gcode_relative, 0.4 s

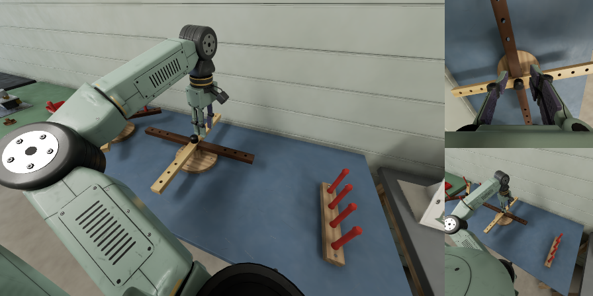R 631 265 186, 0 1 -100, -98 20 0, 42. Base. Head 23 42. Camera 233 33 503, 68 29 -67, 39 -92 0

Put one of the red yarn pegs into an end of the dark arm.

G91 G1 X-18.0 Y-86.0 Z31.0 A-0.2 B-0.1 C10.8 S41.7
